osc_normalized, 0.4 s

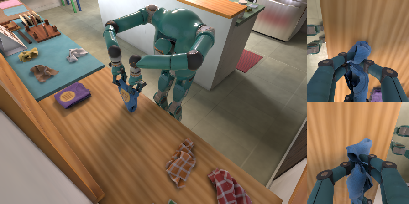R 507 -34 948, 3 6 -100, -99 -10 -3, 3, tips 0 -11 143, 12 9 144, -12 11 145. L 497 100 952, 8 -5 -100, 100 3 8, 1, tips 0 8 142, 12 -11 145, -12 -10 145. Base. Camera 973 759 1761, -46 -48 -74, -72 70 0

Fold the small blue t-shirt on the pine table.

[-0.001, -0.092, -0.001, 0.006, -0.071, -0.058, 1.00, 0.000, 0.000, 0.000, 0.000, 0.000, 0.000, 0.000, 0.000, 0.000, 0.062, -0.077, -0.026, 0.000, 0.000, -0.013, 1.00, 0.000, 0.000, 0.000, 0.000, 0.000, 0.000, 0.000, 0.000, 0.000, 0.000, 0.000, 0.000]
